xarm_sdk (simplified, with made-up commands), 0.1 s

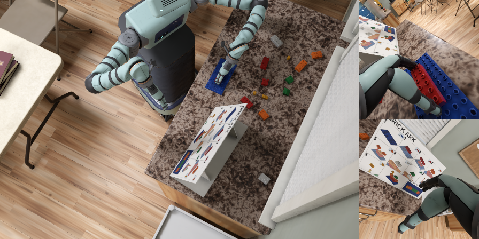R 476 -314 292, 0 0 -100, 100 0 0, 81, tips 13 -10 103, 18 89 104, 3 90 105. L 474 64 31, -15 -4 -99, -40 91 3, 81, tips 14 14 102, 18 -90 104, 4 -89 106. Base. Camera 1076 -580 1870, -28 17 -95, 62 78 -5
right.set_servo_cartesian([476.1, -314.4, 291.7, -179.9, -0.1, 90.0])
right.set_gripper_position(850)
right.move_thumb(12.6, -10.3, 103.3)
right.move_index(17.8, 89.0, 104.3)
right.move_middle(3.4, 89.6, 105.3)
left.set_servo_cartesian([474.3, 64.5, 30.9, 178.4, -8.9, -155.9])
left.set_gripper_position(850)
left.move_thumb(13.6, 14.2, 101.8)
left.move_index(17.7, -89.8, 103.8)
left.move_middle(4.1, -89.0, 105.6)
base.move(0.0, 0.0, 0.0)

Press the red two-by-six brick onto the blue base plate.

right.set_servo_cartesian([476.0, -314.4, 291.8, -179.9, 0.0, 90.0])
left.set_servo_cartesian([474.1, 65.4, 30.3, 178.6, -6.7, -156.4])
left.set_gripper_position(803)
left.move_thumb(11.6, 2.0, 103.8)
left.move_index(17.0, -71.7, 107.6)
left.move_middle(4.1, -78.2, 106.5)
base.move(-0.1, 0.1, 0.0)
